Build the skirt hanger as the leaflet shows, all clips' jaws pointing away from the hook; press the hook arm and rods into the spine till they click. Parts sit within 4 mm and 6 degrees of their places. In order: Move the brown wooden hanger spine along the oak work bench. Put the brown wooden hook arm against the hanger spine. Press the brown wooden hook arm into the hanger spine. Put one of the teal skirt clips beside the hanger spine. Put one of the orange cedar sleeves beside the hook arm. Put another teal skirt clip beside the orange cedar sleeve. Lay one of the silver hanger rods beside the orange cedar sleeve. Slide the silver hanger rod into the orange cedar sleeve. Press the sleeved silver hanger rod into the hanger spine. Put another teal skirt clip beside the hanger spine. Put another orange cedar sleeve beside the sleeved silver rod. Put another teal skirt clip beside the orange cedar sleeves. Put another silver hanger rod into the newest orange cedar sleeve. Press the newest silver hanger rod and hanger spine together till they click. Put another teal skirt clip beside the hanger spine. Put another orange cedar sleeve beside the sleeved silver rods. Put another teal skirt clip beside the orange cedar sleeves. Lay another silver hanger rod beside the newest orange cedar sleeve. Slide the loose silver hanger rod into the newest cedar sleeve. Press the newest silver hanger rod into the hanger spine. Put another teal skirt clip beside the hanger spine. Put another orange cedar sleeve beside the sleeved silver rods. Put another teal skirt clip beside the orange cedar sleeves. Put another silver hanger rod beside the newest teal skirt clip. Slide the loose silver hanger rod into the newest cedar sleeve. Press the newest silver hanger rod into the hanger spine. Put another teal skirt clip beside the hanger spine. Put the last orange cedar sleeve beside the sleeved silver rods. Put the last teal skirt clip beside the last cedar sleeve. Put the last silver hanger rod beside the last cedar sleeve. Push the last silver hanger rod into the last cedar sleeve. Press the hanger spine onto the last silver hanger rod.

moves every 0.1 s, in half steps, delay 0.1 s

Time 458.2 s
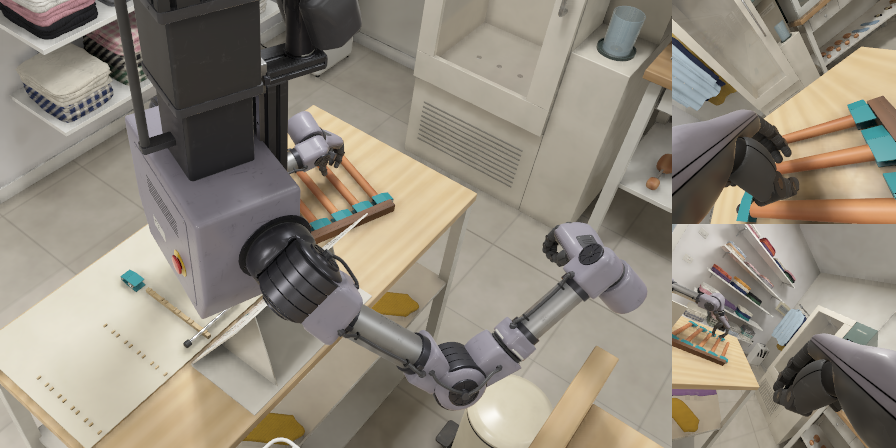C547 R620772493490587549483450585000t515541624i521551625m505549625r488541560l473539555e564773420 L510837619500600502446502416028t515475624i522432625m505432625r489460566l473462559e436801548

L441502459500464500500
L440502458501464501500
L444502460501466501500
L466502477500478500500
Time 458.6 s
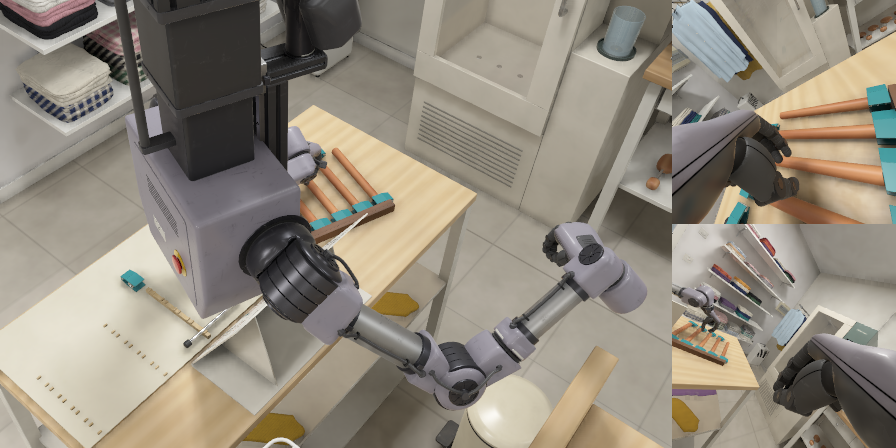C547 R620772493490587549483450585000t515541624i521551625m505549625r488541560l473539555e564773420 L498837610500600503471503404028t515475624i522432625m505432625r489460566l473462559e427803537

L489502491
hold
hold
hold
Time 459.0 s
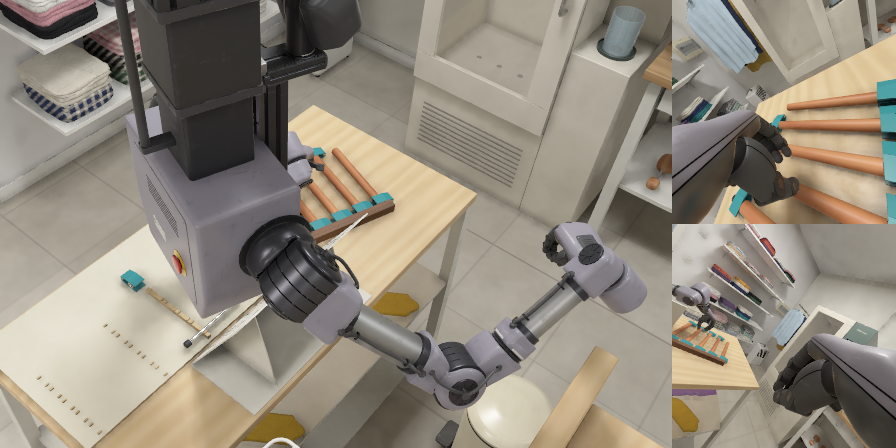C547 R620772493490587549483450585000t515541624i521551625m505549625r488541560l473539555e564773420 L495837608500600503477503403028t515475624i522432625m505432625r489460566l473462559e425803533

hold
hold
L500502500
hold
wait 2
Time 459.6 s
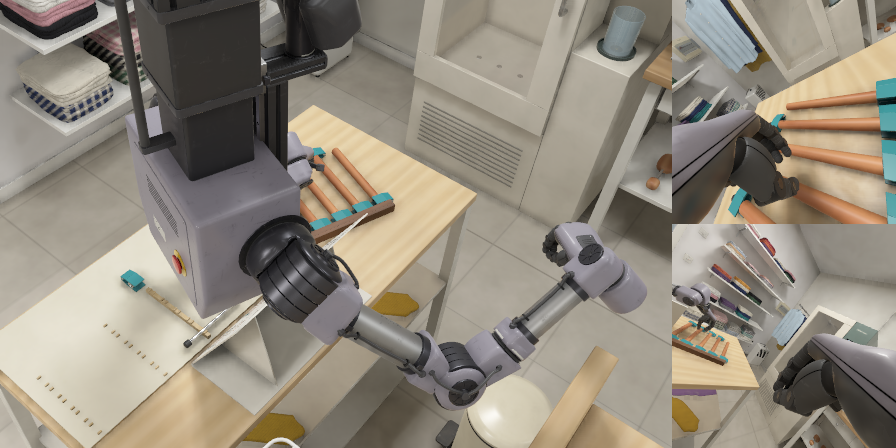C547 R620772493490587549483450585000t515541624i521551625m505549625r488541560l473539555e564773420 L495838608500600503477503403028t515475624i522432625m505432625r489460566l473462559e425803533

B497498504
B488495514
B475490528
B462484540
B453480550
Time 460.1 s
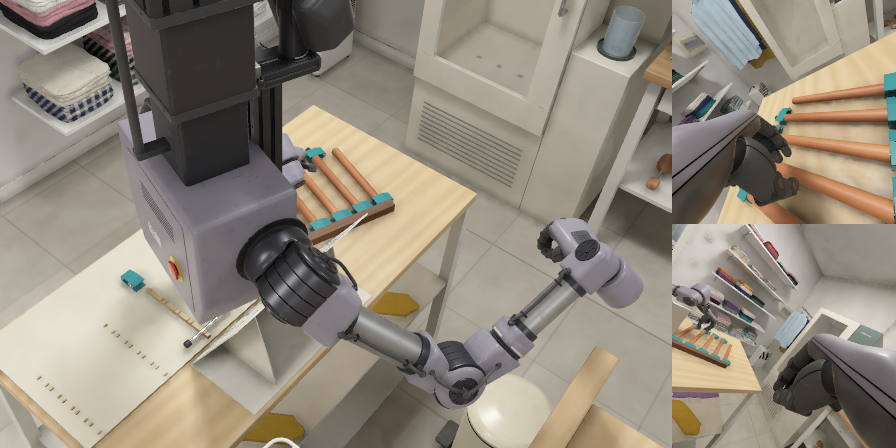C547 R616772496488587549479450584000t515541624i521551625m505549625r488541560l473539555e562773420 L486837605500600503481503402028t515475624i522432625m505432625r489460566l473462559e419803527

B448477558
B446475561
B448476558
B453480551
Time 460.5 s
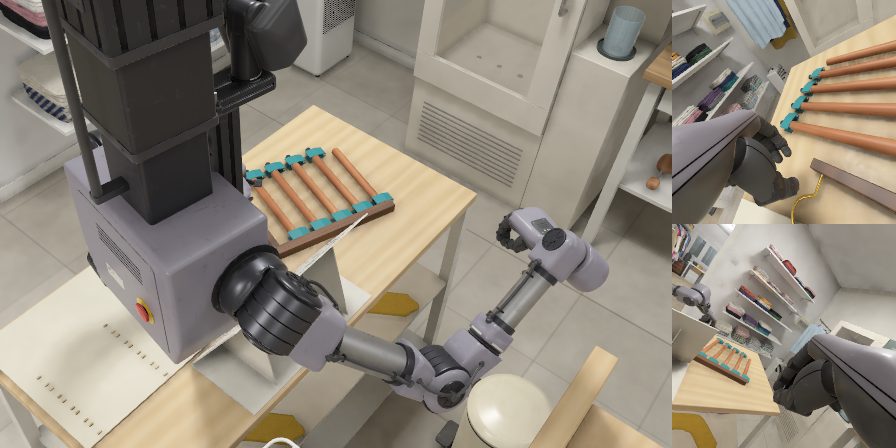C547 R592772502478587545463450579000t515541624i521551625m505549625r488541560l473539555e554773417 L443838583499600503501503400028t515475624i522432625m505432625r489460566l473462559e391803491

L503500501 B461484542
B472488532
B485493518
hold
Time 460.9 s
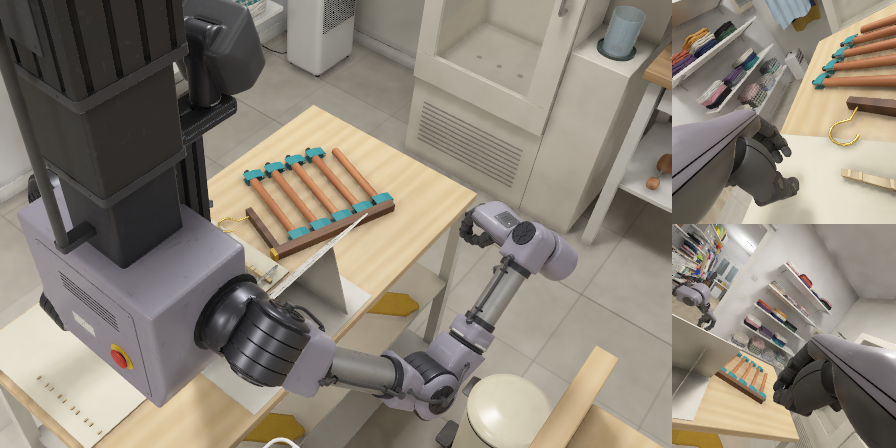C547 R578772503474587542455450574000t515541624i521551625m505549625r488541560l473539555e551773415 L421838567499600502512503401028t515475624i522432625m505432625r489460566l473462559e381803473

hold
L502498504
hold
hold
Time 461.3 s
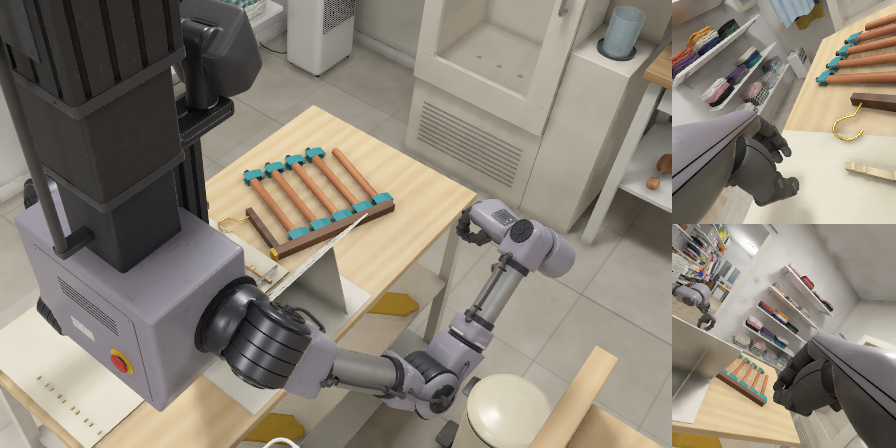C547 R578772503473587542454450573000t515541624i521551625m505549625r488541560l473539555e551773415 L421838567499600503513503401028t515475624i522432625m505432625r489460566l473462559e381803472

hold
L483500477500486500500t500502500i500498500m500498500
L466500452500470500500t500505500i500495500m500495500
L461502441502466499500t500508500i501492500m500491500
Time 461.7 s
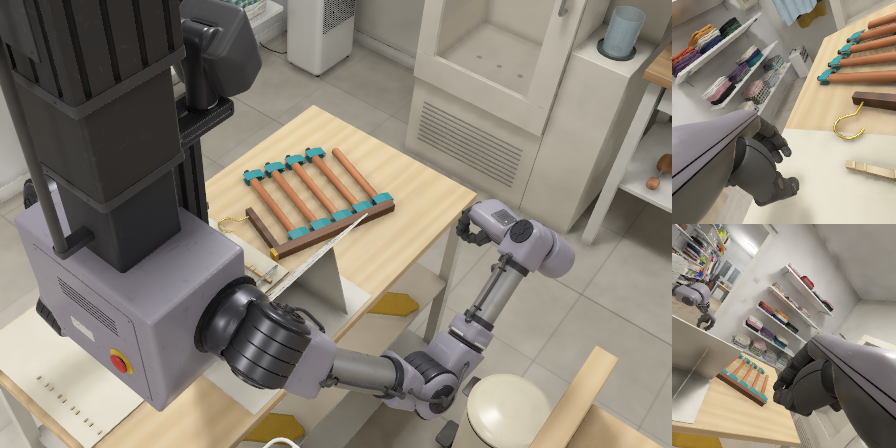C547 R578772503473587542454450573000t515541624i521551625m505549625r488541560l473539555e551773415 L419838564499600503517503402028t515475624i522431625m505432625r489460566l473462559e381803470

L461500441503464501500t500510500i501490500m500490500
L461500445501464502500t500511500i501489500m500489500
L461500445500464500500
L460500443500466500500
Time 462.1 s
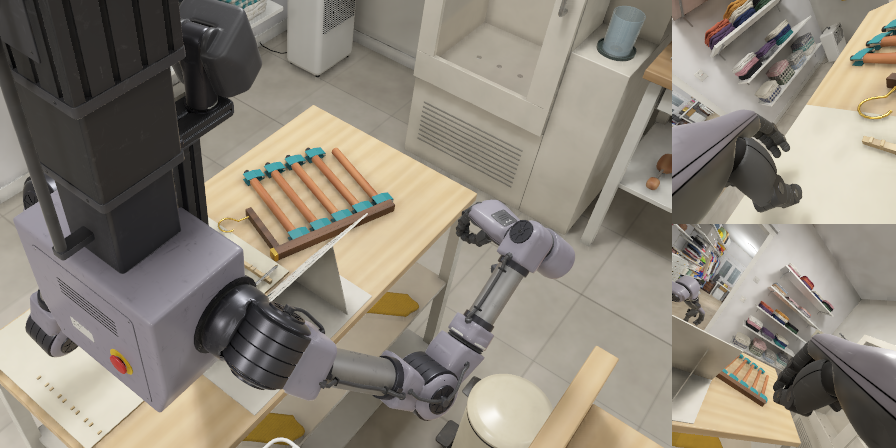C547 R578772503473587542454450574000t515541624i521551625m505549625r488541560l473539555e551773415 L410838552498600504543504410050t515485624i523421625m505420625r489460566l473462559e379803458

L461500441501466502500
L463502444501466502500
L463504444500466500500
L464512448500468500500
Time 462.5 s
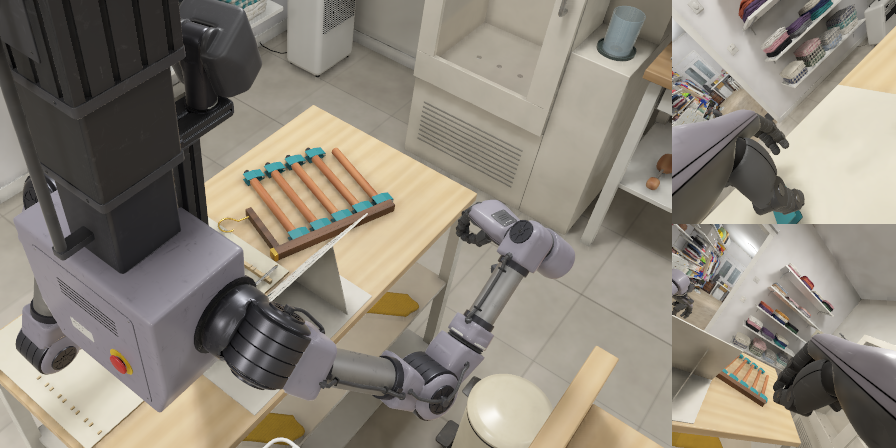C547 R578772503473587542454450574000t515541624i521551625m505549625r488541560l473539555e551773415 L402838539497600504565505424058t514490624i524417625m505416625r489460566l473462559e378801448

L468520457501472502500
L482518473
L494506492500494500500
hold
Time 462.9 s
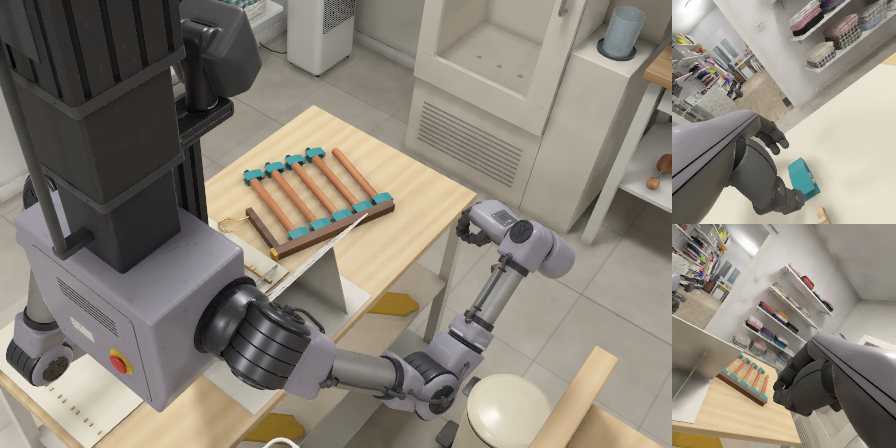C547 R578772503473587542454450574000t515541624i521551625m505549625r488541560l473539555e551773415 L395841529496600504578506438058t514490624i524417625m505416625r489460566l473462559e377799441

hold
hold
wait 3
L501500502
hold
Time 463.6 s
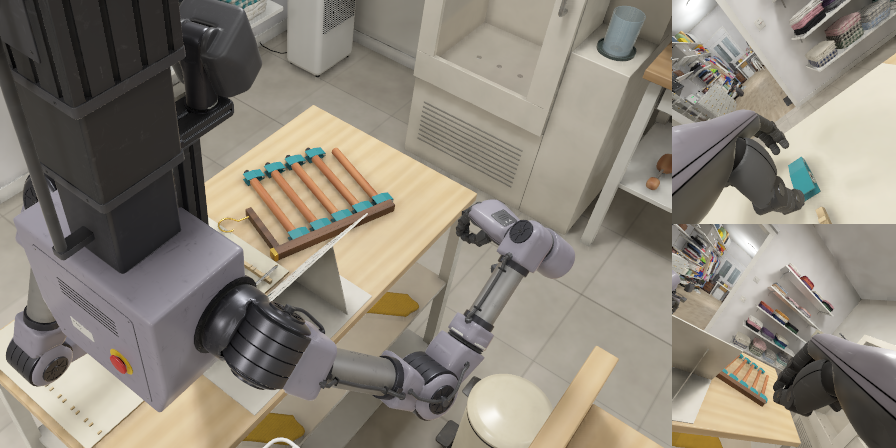C547 R578772503473587542454450574000t515541624i521551625m505549625r488541560l473539555e551773415 L395841529496600504579505439058t514490624i524417625m505416625r489460566l473462559e377799441

hold
hold
L500522500498502501500
L498542501
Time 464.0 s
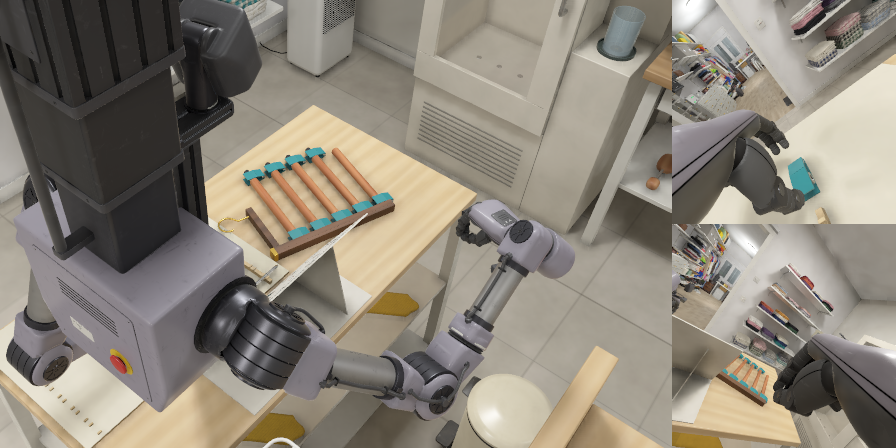C547 R578772503473587542454450574000t515541624i521551625m505549625r488541560l473539555e551773415 L395841530496600504579505439058t514490624i524417625m505416625r489460566l473462559e377799441

L498548501
L498544501
L498526501
hold
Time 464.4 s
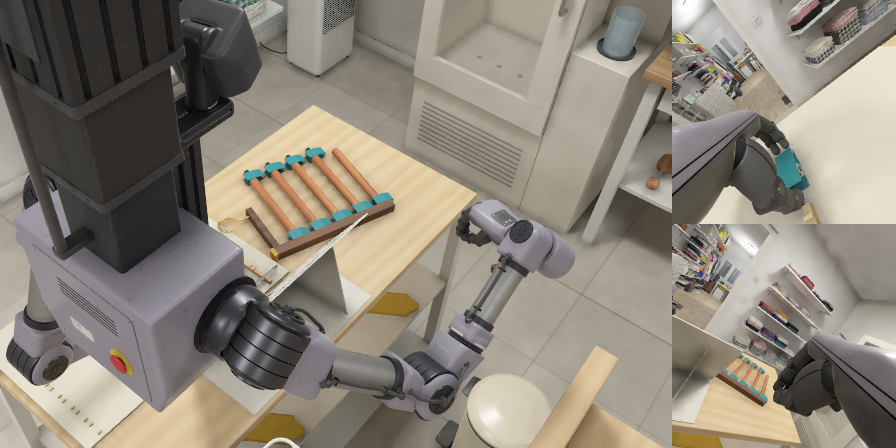C547 R578772503473587542454450574000t515541624i521551625m505549625r488541560l473539555e551773415 L395851530496600503578505438058t514489624i524417625m505416625r489460566l473462559e377799442

L500500500
hold
Lt501497500i500502500m500501500
Lt501494500i499505500m500505500
hold
Lt500495500i500505500m500505500
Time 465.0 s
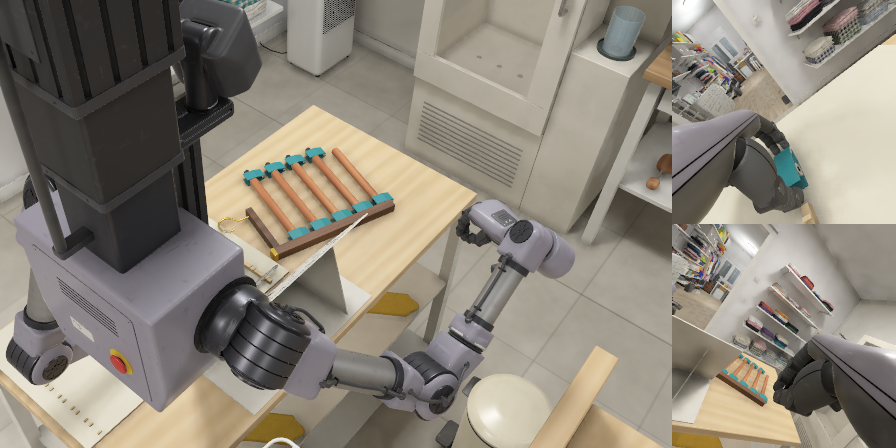C547 R578772503473587542454450574000t515541624i521551625m505549625r488541560l473539555e551773415 L395851530496600503578505438052t515486624i524420625m505419625r489460566l473462559e377799442

Lt500496500i500505500m500505500
Lt500501500i500500501m500499500
Lt500496500i500501500m500501500r500500499
Lt500493499i500502499m500502499r500500497l500500497
L500494500i500503499
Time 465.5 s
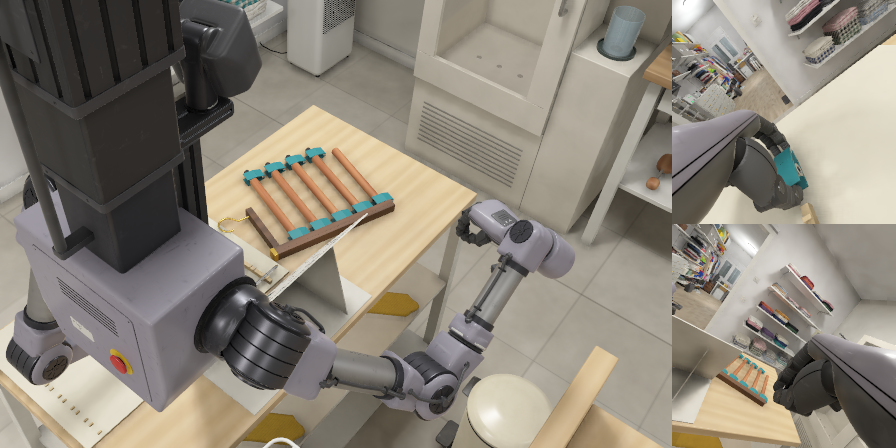C547 R578772503473587542454450574000t515541624i521551625m505549625r488541560l473539555e551773415 L395851530496600503578505438048t515484625i523421625m505421625r489460565l473462559e377799442

L502466499t501493499i500504499m500504499r500500497
L502438504500502500500i500505500r500500497l500500498
L501438532500512500500l500500498
L499452568500522500500r500500497l500500498
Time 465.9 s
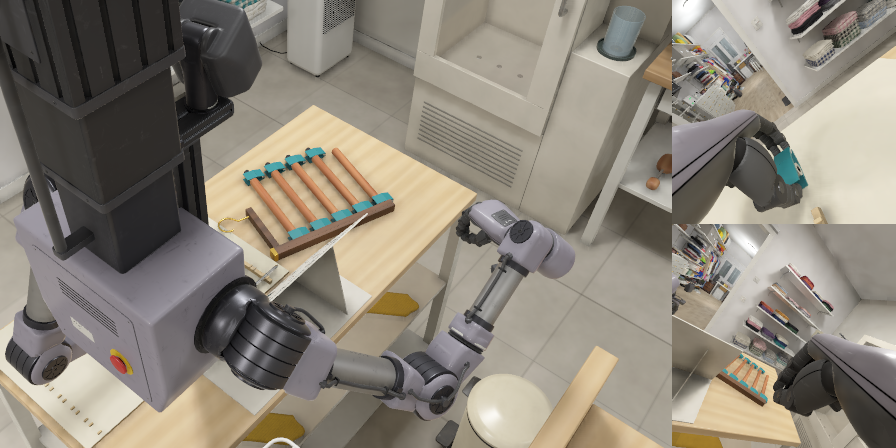C547 R578772503473587542454450574000t515541624i521551625m505549625r488541560l473539555e551773415 L395842531496600503577505437046t515483624i523422625m505422625r489460562l473462556e376799442

L497472593500530500500
L497490604500534500500m500504500r500499497l500499498
L496498606500536500500
L496500606500536500500
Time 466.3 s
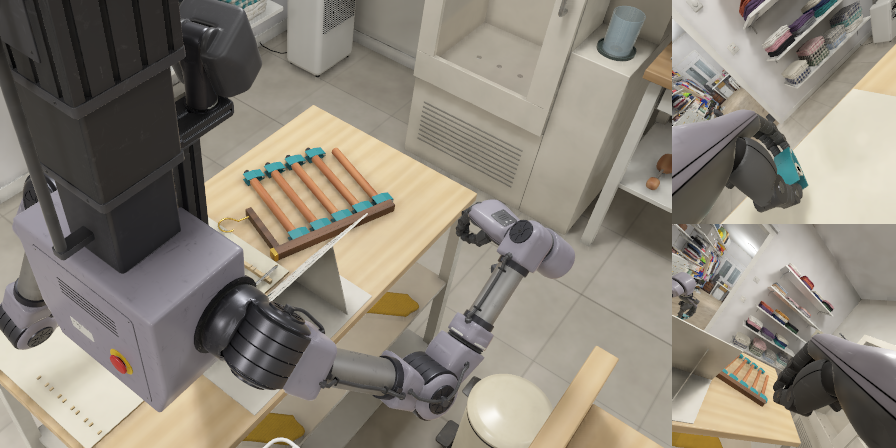C547 R578772503473587542454450574000t515541624i521551625m505549625r488541560l473539555e551773415 L395838555497600504557505418046t515483624i523422625m505422625r488459558l473462553e362797466

L496500606500536500500
L497498597502532499500r500499499l500499499
L497498563502520499500
L498500520
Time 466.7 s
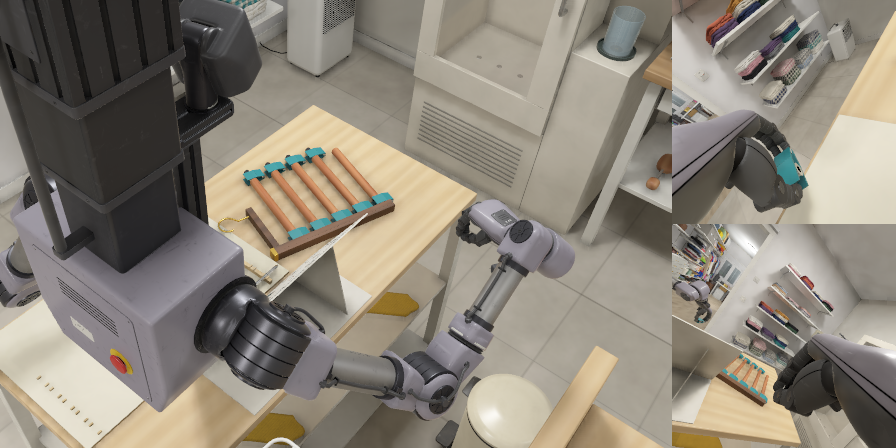C547 R578772503473587542454450574000t515541624i521551625m505549625r488541560l473539555e551773415 L394837573497600504539505408046t515483624i523422625m505422625r488458557l473461552e356793480

hold
L501502497502500499500
hold
hold
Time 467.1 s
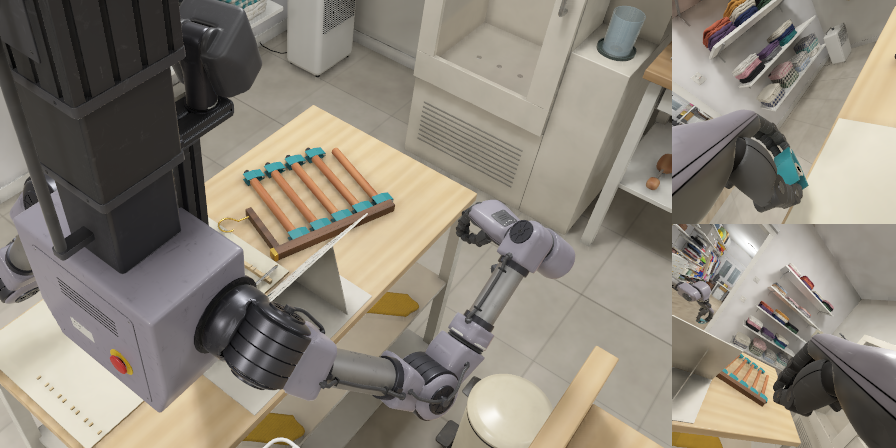C547 R578772503473587542454450574000t515541624i521551625m505549625r488541560l473539555e551773415 L394837574498600505538505407046t515483624i523422625m505422625r488458557l472461552e356792482

hold
hold
L500502500
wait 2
L502500499
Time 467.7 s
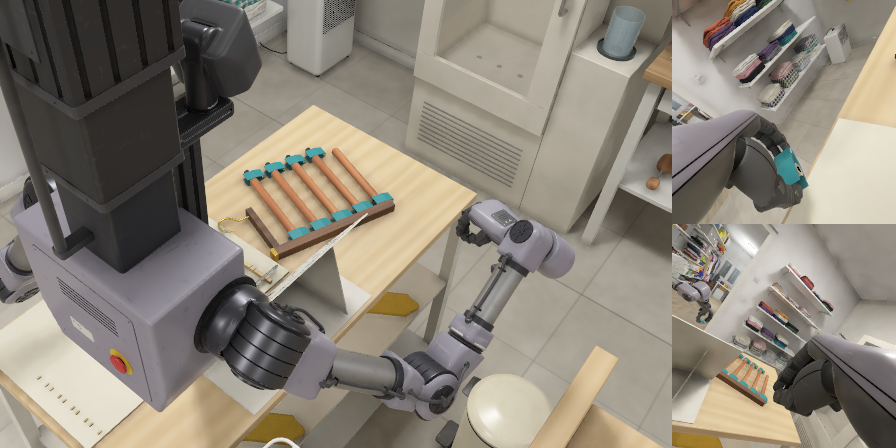C547 R578772503473587542454450574000t515541624i521551625m505549625r488541560l473539555e551773415 L394838574498600505538505408046t515483624i523422625m505422625r488458557l472461552e356792482

hold
hold
B500502497
B500508490
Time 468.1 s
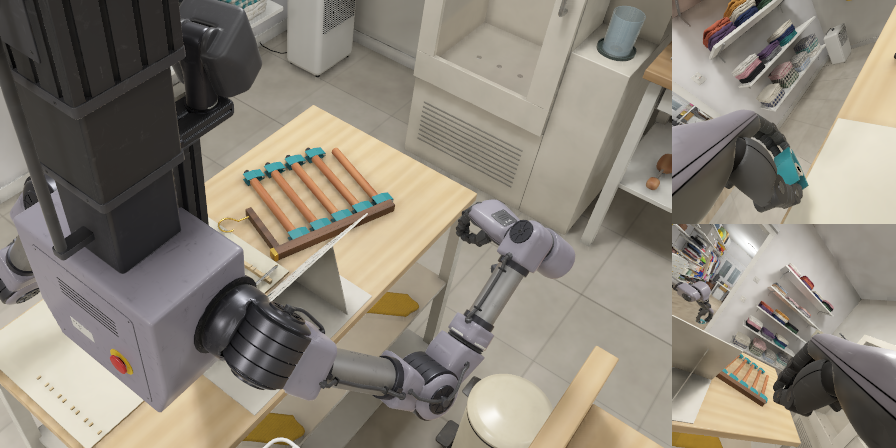C547 R578772503473587542454450574000t515541624i521551625m505549625r488541560l473539555e551773415 L394838574498600505538505407046t515483624i523422625m505422625r488458557l472461552e356792482

B500516480
L496498502 B501525470
B501533460
B501540451
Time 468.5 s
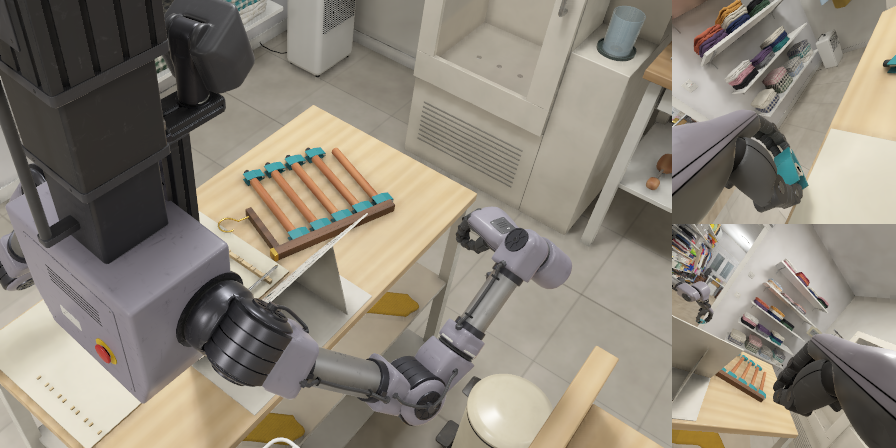C547 R577772498476587544460450577000t515541624i521551625m505549625r488541560l473539555e545773413 L399838582498600505531505405046t515483624i523422625m505422625r488458557l472461552e354792490

B501546443
B502552436
B503555431
B503559426
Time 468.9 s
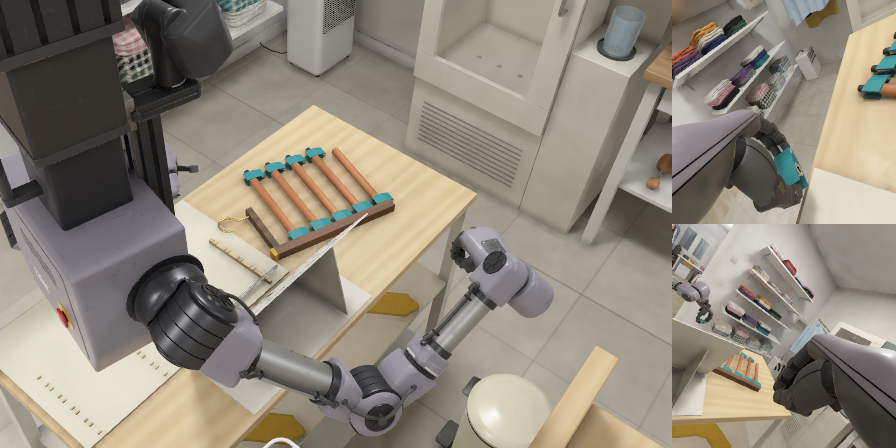C547 R572772483486587548477450583000t515541624i521551625m505549625r488541560l473539555e521773406 L414838603499600505511505401046t515483624i523422625m505422625r488458557l472461552e353792525

B503562422
B503563422
B503562424
B503561424
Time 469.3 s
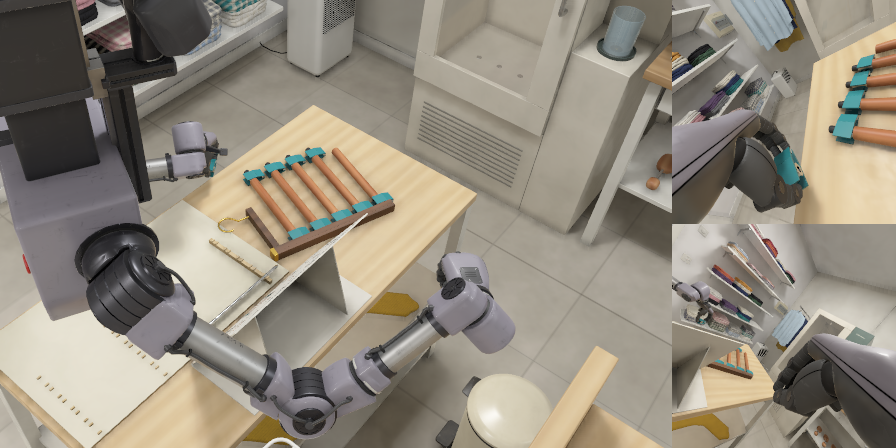C547 R563772470497586550495450586000t515541624i521551625m505549625r488541560l473539555e501773405 L435838620500600505489505401046t515483624i523422625m505422625r488458557l472461552e357792552

B503558427
B503556431
B503552436
B502545444
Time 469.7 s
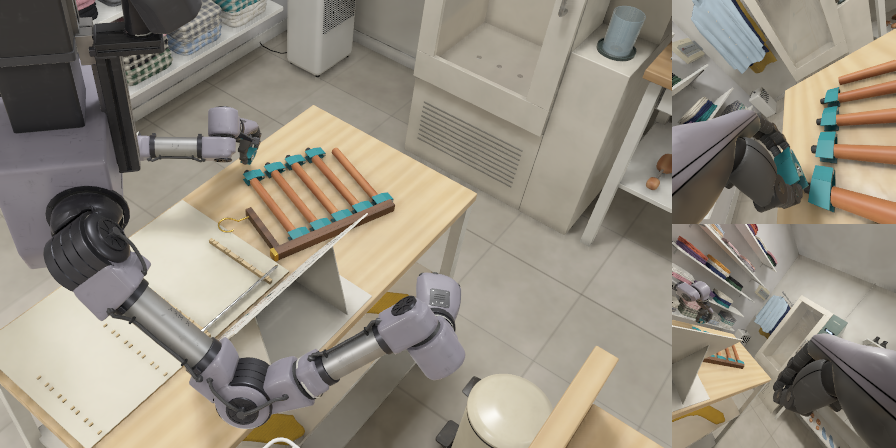C547 R552772459508586550514450585000t515541624i521551625m505549625r488541560l473539555e476773409 L460838633501600505468505405046t515483624i523422625m505422625r488458557l472461552e369792585

B501538452
B500532460
B500524470
B500516480
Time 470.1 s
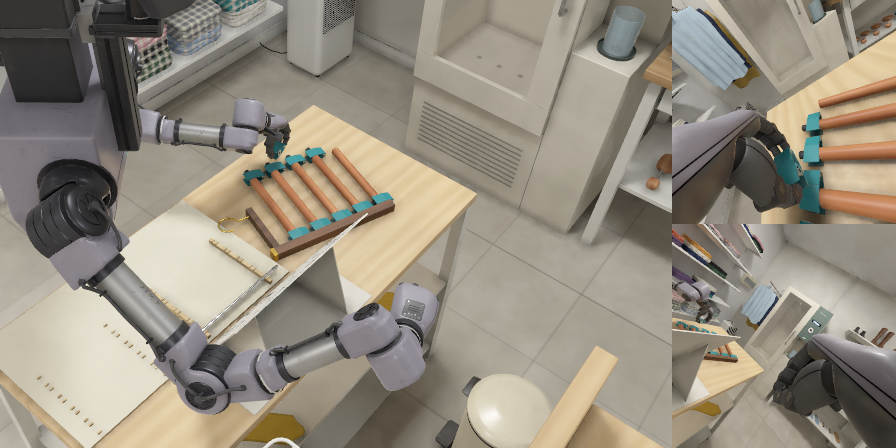C547 R544772453515586548526450583000t515541624i521551625m505549625r488541560l473539555e461773415 L477838639502600505455505411046t515483624i523422625m505422625r488458557l472461552e381792605

B500507490
Lt499494500
hold
hold
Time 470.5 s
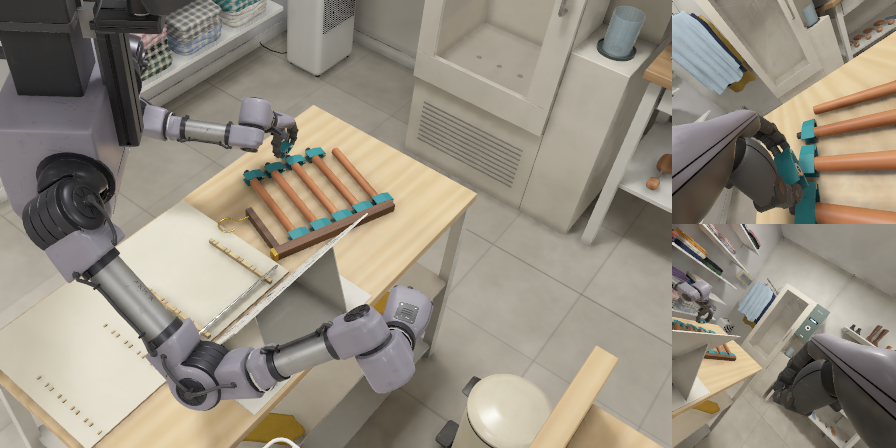C547 R542772451516587547528450582000t515541624i521551625m505549625r488541560l473539555e457773417 L480838639503600505452505412046t515483624i523422625m505422625r488458557l472461552e385792610

hold
L531500530500514500500
L565500558501528498500
L577496572501534498500t502493499m500504499
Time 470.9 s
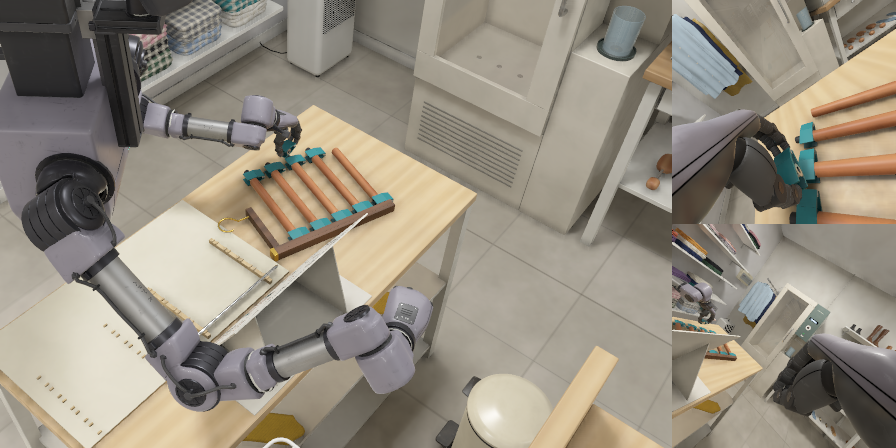C547 R542772451516587547528450582000t515541624i521551625m505549625r488541560l473539555e457773417 L485838643503600504446505416046t514484625i523422625m505422625r488458557l472461552e386791612

L574498569501534498500
L574498569501534496500
L575498571501534496500
L574508569503532497500
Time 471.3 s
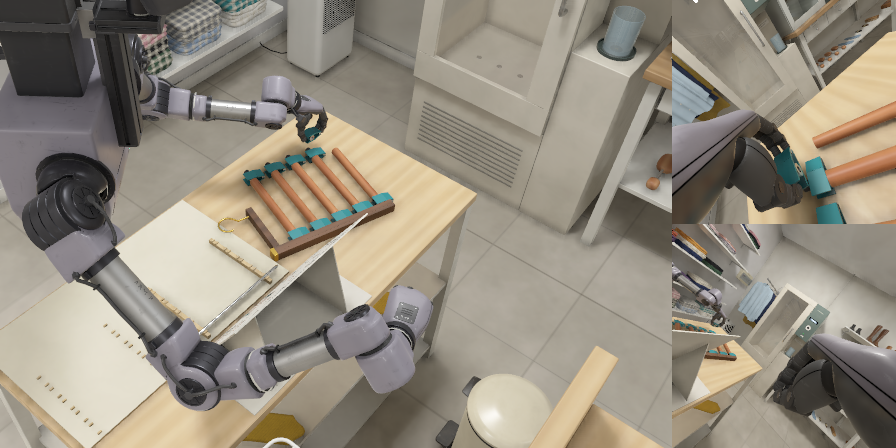C547 R542772452516587547528450582000t515541624i521551625m505549625r488541560l473539555e457773417 L501838658505600503427506432046t516483624i523422625m505422625r488458557l472461552e399786620

L566522560503530497500
L542548537501520498500
L518564518
L504548501
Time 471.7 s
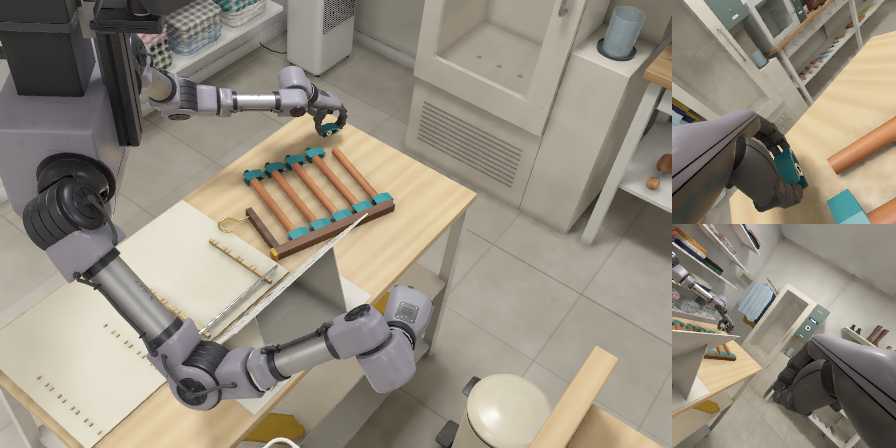C547 R542772452516587547528450582000t515541624i521551625m505549625r488541560l473539555e457773417 L513847670507600502416507447046t516483624i523422625m505422625r488458557l472461552e418785618

L501518498
hold
hold
hold
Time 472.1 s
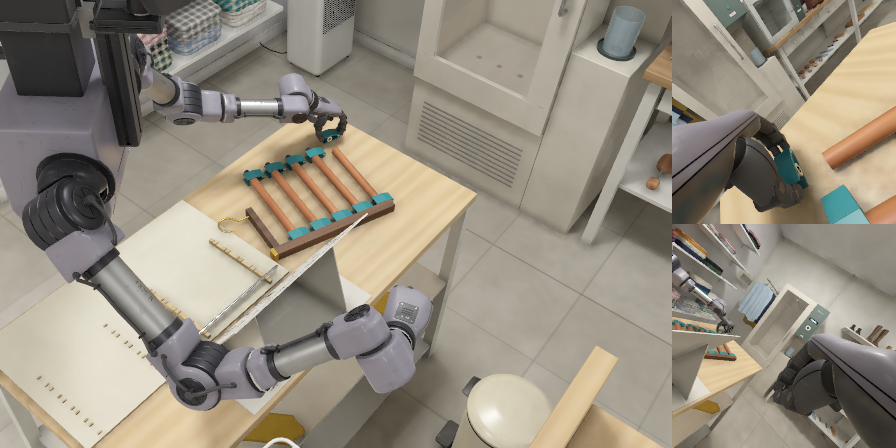C547 R542772452516587548528450582000t515541624i521551625m505549625r488541560l473539555e457773417 L513849670507600503416508447046t516483624i523422625m505422625r488458557l472461552e419786616

hold
L498510499501502498500
L496518499
L496520499
L500516500
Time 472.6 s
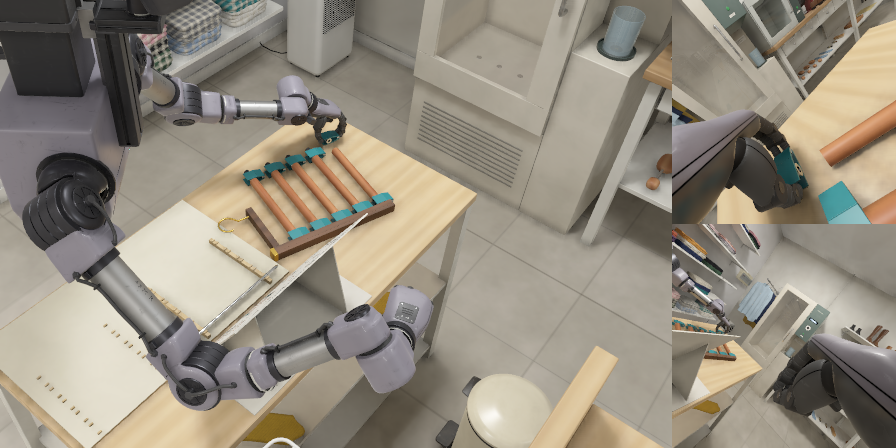C547 R542772452516587547528450582000t515541624i521551625m505549625r488541560l473539555e457773417 L512852669508600503415508447046t516483624i523422625m505422625r488458557l472461552e419786616

hold
L500502500
hold
Lt499494500
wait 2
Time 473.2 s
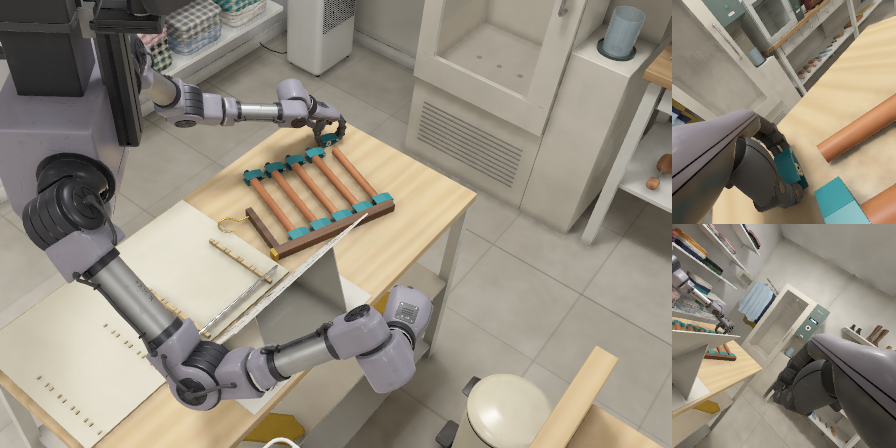C547 R542772452516587547528450582000t515541624i521551625m505549625r488541560l473539555e457773417 L512853669508600503415508448046t516483624i523422625m505422625r488458557l472461552e420787615

Lt500497500i500502500m500502500
Lt501500500i500499500m500501500
Lt501501500m500499500
Li500499500
Lt500501500i500499500m500499500
Lt500502500i500499500m500499500
Lt500506500i500496500m500495500
Lt500506500m500496500
Lt500507500
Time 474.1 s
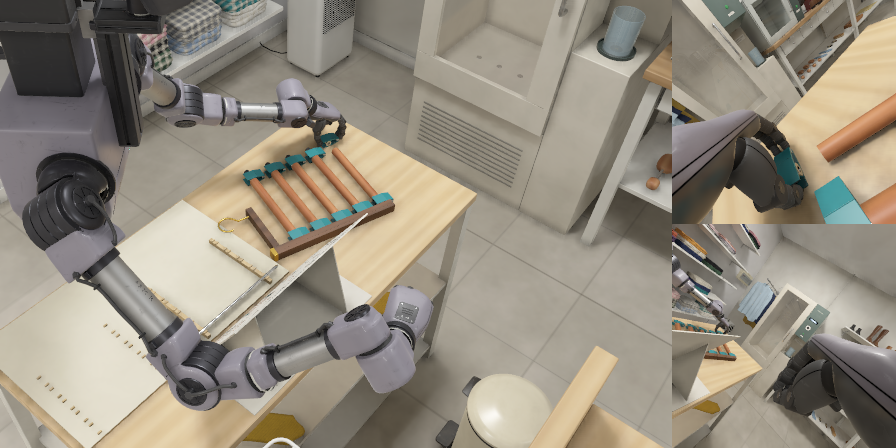C547 R542772452516587548528450582000t515541624i521551625m505549625r488541560l473539555e457773417 L512853669508600503415508447051t516485624i524420626m505420625r488458557l472461552e420787615

hold
L498488499
L496462499
L498438493498498499500t500499500r500501503l500501503
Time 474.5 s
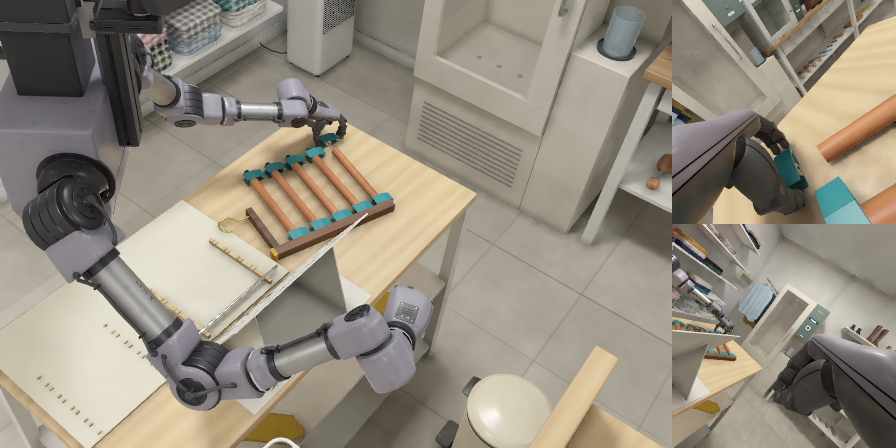C547 R542772452516587547528450582000t515541624i521551625m505549625r488541560l473539555e457773417 L512852669508600503415508447059t516491624i524417626m505417625r488458557l472461552e419787616

L503426482496492499500r500501505l500501504
L505442466496482501500r500501505l500501505
L508470448491472502500r500501505l500501504
L511494439489468501500t499499500r500501504l500501503
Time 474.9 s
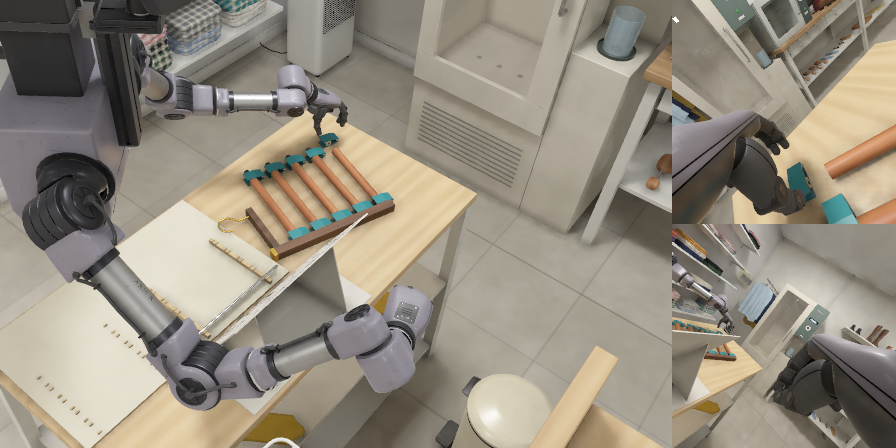C547 R542772452516587548528450582000t515541624i521551625m505549625r488541560l473539555e457773417 L512839665508600502419508441059t516491624i524417626m505417625r488459561l473462556e413785619

L514498437491468502500r500501503
L513500439491470502500r500500502l500500501
L514500437489468501500r500500501l500500501
L511502439489468501500
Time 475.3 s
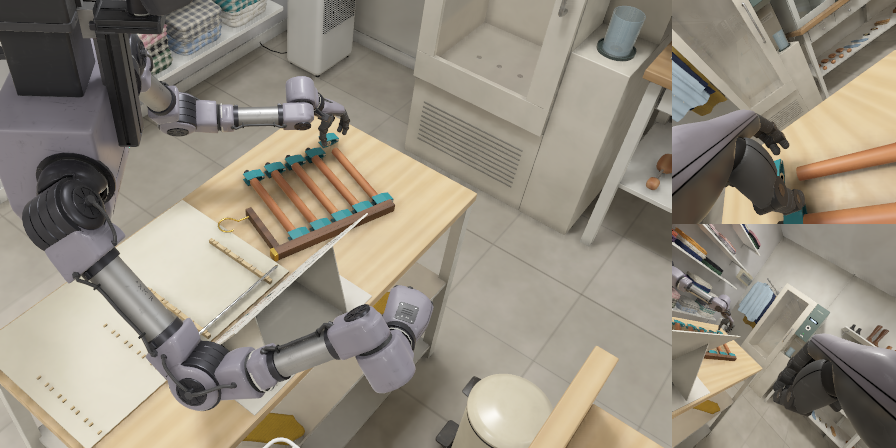C547 R542772452516587547528450582000t515541624i521551625m505549625r488541560l473539555e457773417 L515838652508600496436502423058t515490624i524417626m505417625r489460565l473462559e417791610

L511502439491468502500
L511500439491468502500
L512500437491468502500
L512500437491468502500
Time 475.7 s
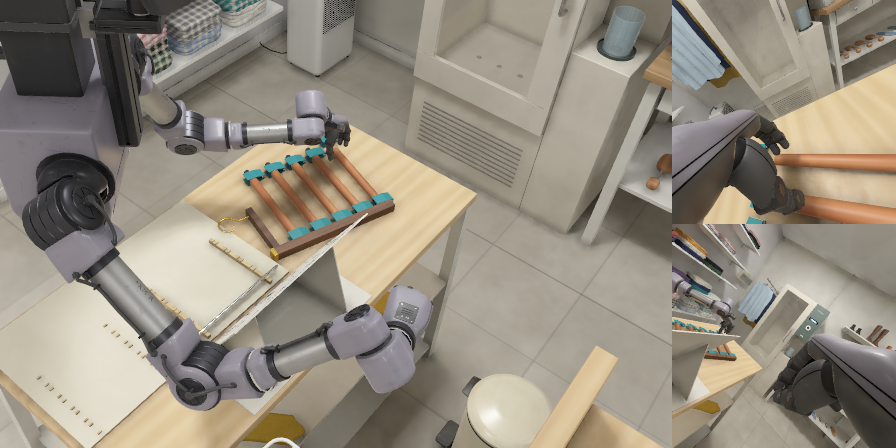C547 R542772452516587547528450582000t515541624i521551625m505549625r488541560l473539555e457773417 L518838638509599491457495410058t515490624i524417626m505417625r489460566l473462559e423795598

L512502437489468503500
L511500439489468501500
L511500439491468502500
L507502454493476502500
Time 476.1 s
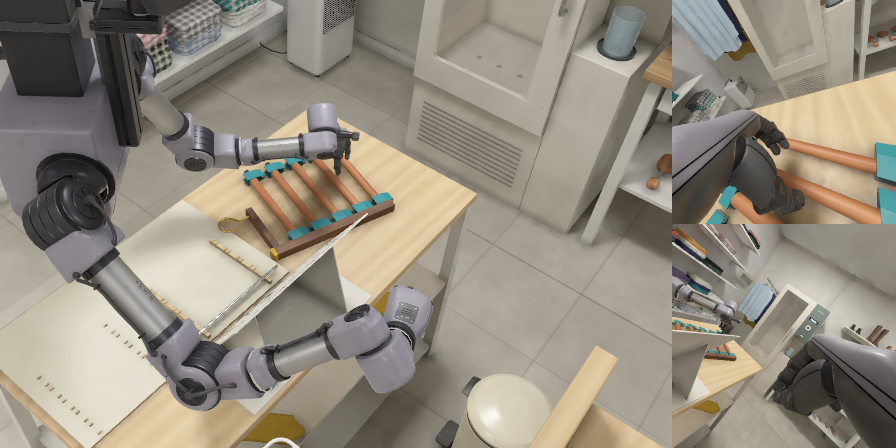C547 R542772452516587547528450582000t515541624i521551625m505549625r488541560l473539555e457773417 L521838622512598485484487402058t515490624i524417626m505417625r489460566l473462559e432797583

L505500476496488501500
hold
hold
hold
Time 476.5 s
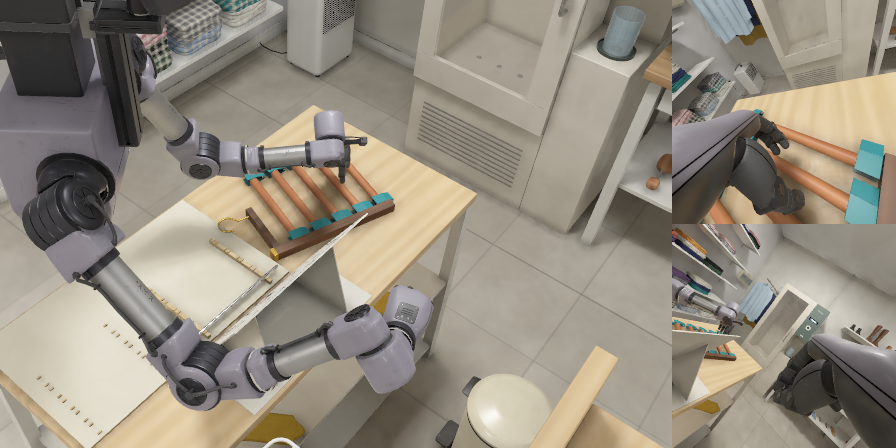C547 R542772452516587548528450582000t515541624i521551625m505549625r488541560l473539555e457773417 L521838618512598484492485402058t515490624i524417626m505417625r489460566l473462559e434796581

B498498500
B492495500
B484490500
B475485500
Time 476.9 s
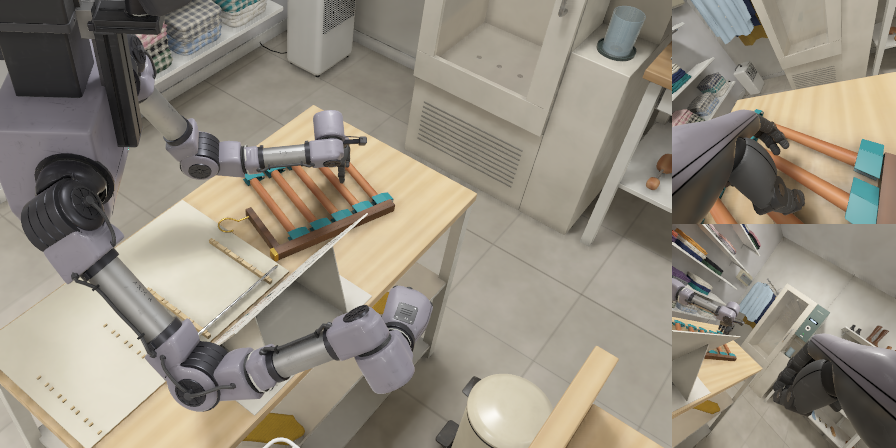C547 R541772451516587548528450582000t515541624i521551625m505549625r488541560l473539555e456773416 L521837617512598484492485402058t515490624i524417626m505417625r489460566l473462559e433796580

B467479500
B460475501
B455472501
B451469500
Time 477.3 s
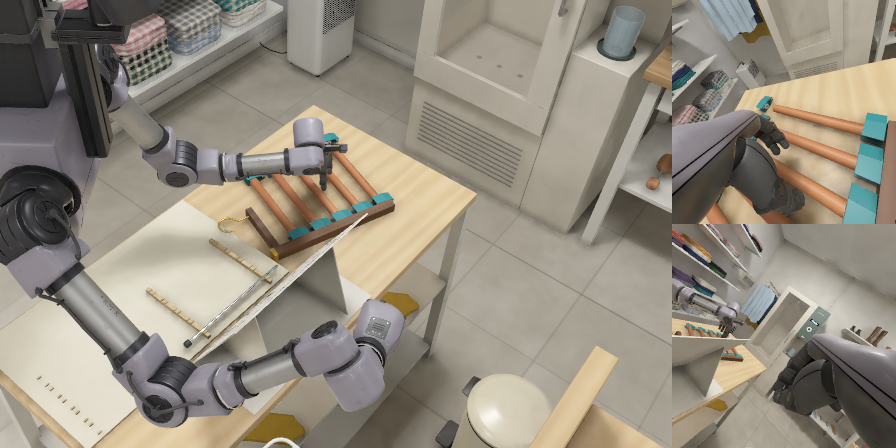C547 R528772442516587547528450582000t515541624i521551625m505549625r488541560l473539555e442773407 L507838608512598484492485402058t515490624i524417626m505417625r489460566l473462559e419796571

B447466500
B444465500
B443465501
L499500502 B444465501
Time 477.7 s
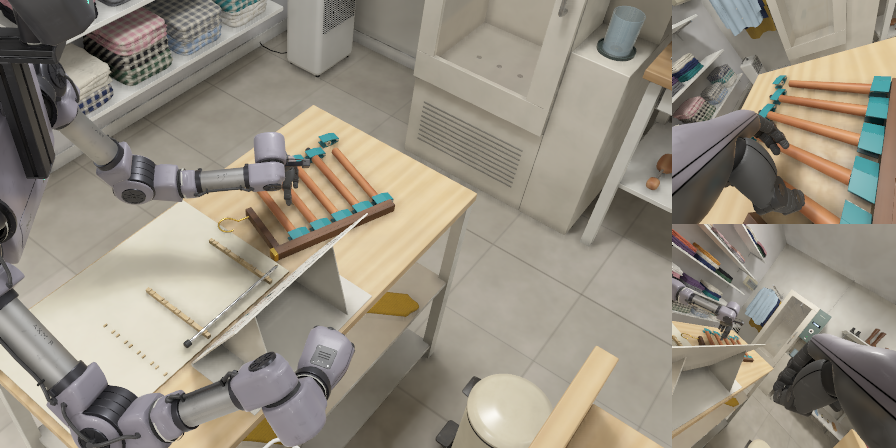C547 R501772424516587547528450582000t515541624i521551625m505549625r488541560l473539555e413773388 L480838590512598484492484402058t515490624i524417626m505417625r489460566l473462559e390796551

B446466500
B448467500
B452470500
B458474500
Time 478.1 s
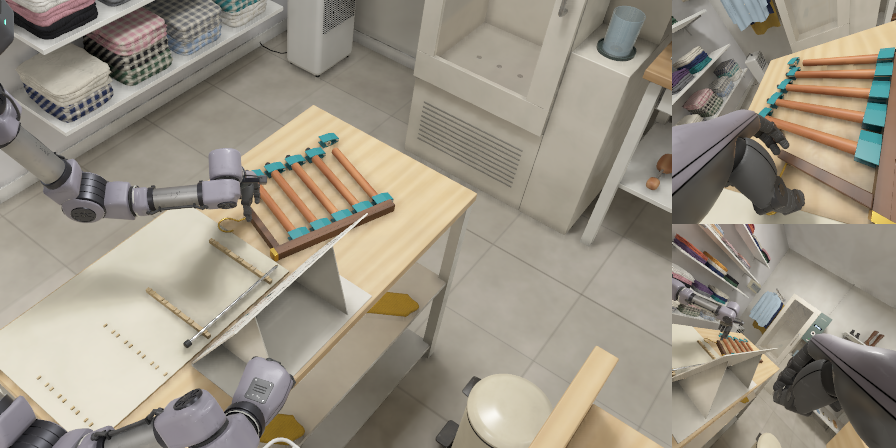C547 R481772411516587547528450582000t515541624i521551625m505549625r488541560l473539555e396773376 L459838577512598484492485402058t515490624i524417626m505417625r489460566l473462559e372796540

B465478500
B472483501
B480488501
B489493500
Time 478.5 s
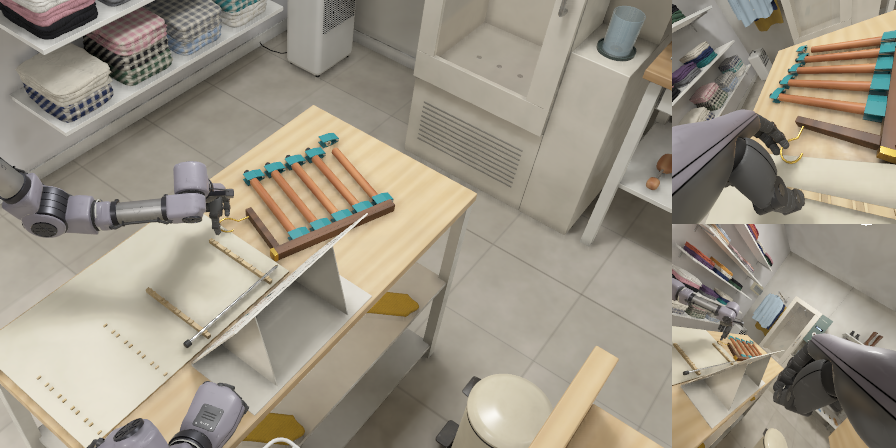C547 R465772400516587547527450582000t515541624i521551625m505549625r488541560l473539555e380773366 L443838566512598484492484402058t515490624i524417626m505417625r489460566l473462559e356796529

hold
hold
hold
hold
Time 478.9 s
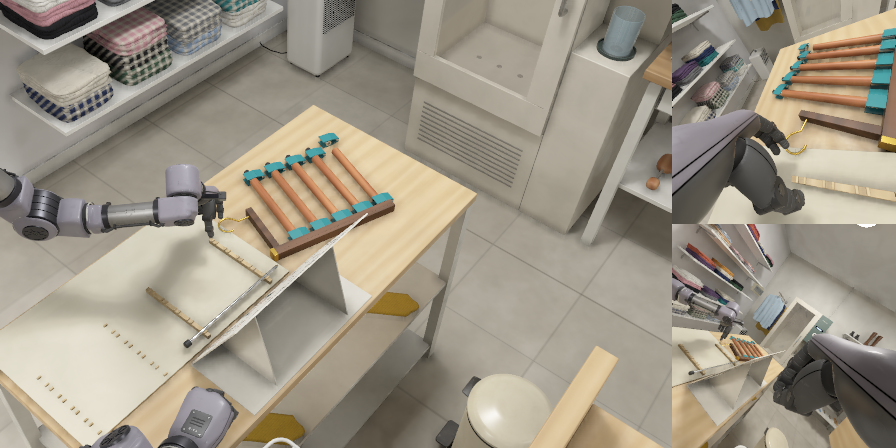C547 R462772399516587548527450582000t515541624i521551625m505549625r488541560l473539555e377773364 L441838565512598484492485402058t515490624i524417626m505417625r489460566l473462559e353796528

hold
hold
L506500473496484501500t500499500m500501500
L510500445491470502500t500496500i500504500m500504500
